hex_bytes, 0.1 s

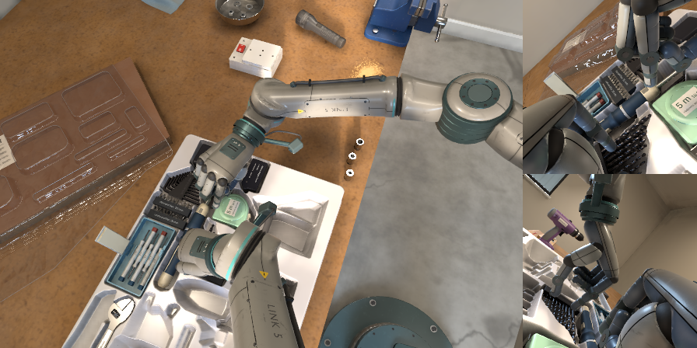R -99 620 243, -36 81 -47, -47 -59 -66, 0, tips 22 45 80, 18 50 119, 6 37 87, -8 32 78, -19 32 71. L -106 648 148, 5 100 -3, 93 -6 -37, 12, tips 15 -24 122, 15 -65 123, 6 -37 87, -9 -31 79, -18 -32 71. Camera 738, -2 90 44, 100 2 0

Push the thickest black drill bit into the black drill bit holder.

800800800800800800FFF8008008008008008008008008008008008008008008008017FE815800800800F3780D8357F48108307EF80080E7F2800800800800800800
